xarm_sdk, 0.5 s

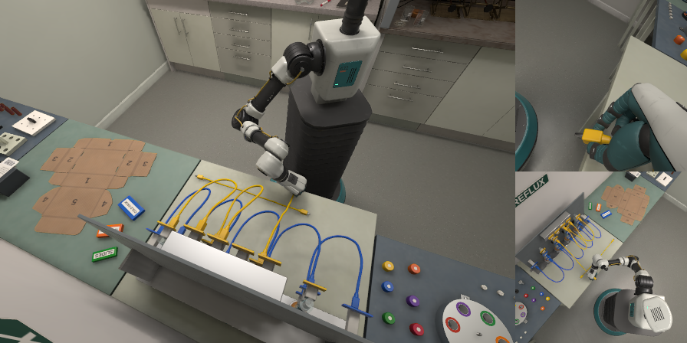R 354 -239 837, -21 11 -97, 51 86 -1, 3, tips 15 33 125, 17 58 126, 7 43 72, -10 41 64, -21 40 58. Base. Camera 832 -444 1679, -57 6 -82, 15 99 -4
arm.set_servo_cartesian([354.3, -239.3, 837.1, -179.2, -13.4, 149.4])
arm.set_gripper_position(26)
arm.move_thumb(15.0, 32.6, 124.5)
arm.move_index(17.1, 57.7, 125.8)
arm.move_middle(6.5, 43.4, 72.4)
arm.move_ring(-9.9, 40.6, 64.2)
arm.move_little(-21.0, 39.5, 57.9)
base.move(0.0, 0.0, 0.0)

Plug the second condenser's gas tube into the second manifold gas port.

arm.set_servo_cartesian([379.7, -238.7, 916.1, -179.6, -13.0, 140.5])
arm.set_gripper_position(0)
arm.move_thumb(16.3, 48.6, 119.4)
arm.move_index(18.3, 41.5, 119.7)
arm.move_middle(6.6, 43.5, 66.7)
arm.move_ring(-9.8, 40.6, 59.8)
arm.move_little(-20.1, 40.1, 54.3)
